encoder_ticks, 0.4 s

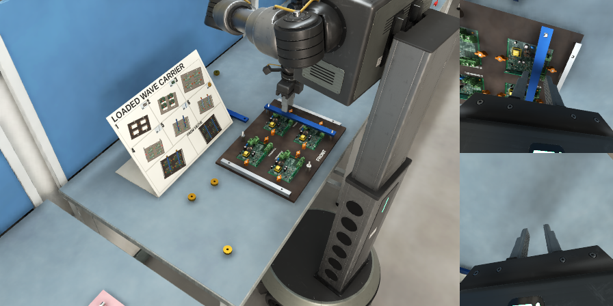R joints 78 37 -114 107 -62 -17 13, 434 -265 82, 0 0 -100, -58 -81 0, 30. L joints 76 -13 -120 111 -70 -22 44, 268 -17 85, 0 0 -100, 17 -99 0, 32. Torso joints 919. Base. Camera -382 947 1049, 48 -49 -73, -72 -69 -1
2939,2469,747,3263,1342,1849,2196,30,2911,1896,684,3315,1255,1794,2548,32,919,0,0,2048

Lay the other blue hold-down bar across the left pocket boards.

2940,2467,747,3267,1339,1847,2202,30,2911,1897,683,3319,1255,1791,2551,32,919,-5,0,2072
